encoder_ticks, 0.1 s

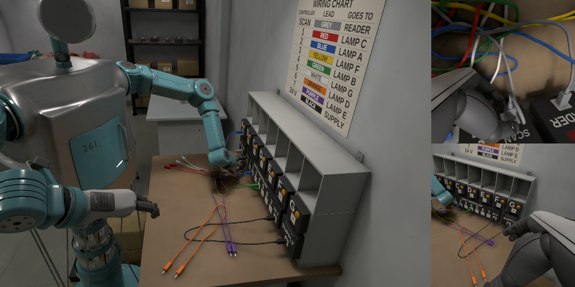R joints 69 83 -64 129 111 -46 10, 362 -199 295, -24 46 -85, 82 57 8, 96, tips 15 -12 123, 21 106 124, 4 106 125. L joints 74 50 -120 89 27 -80 -37, 447 507 54, 36 93 -2, -2 3 100, 11, tips 16 -28 124, 16 -66 125, 7 -43 70. Torso joints 357. Base. Camera 683 -536 692, -30 84 -46, 93 36 3
2833,2989,1314,3512,3313,1529,2165,96,15,-12,123,21,106,124,4,106,125,2890,2612,686,3062,2357,1133,1630,11,16,-28,124,16,-66,125,7,-43,70,357,0,0,2048

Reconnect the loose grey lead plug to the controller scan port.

2833,2990,1314,3512,3314,1529,2164,96,15,-12,123,21,106,124,4,106,125,2889,2610,688,3087,2356,1107,1641,17,15,-25,124,15,-69,125,6,-43,72,357,0,0,2048
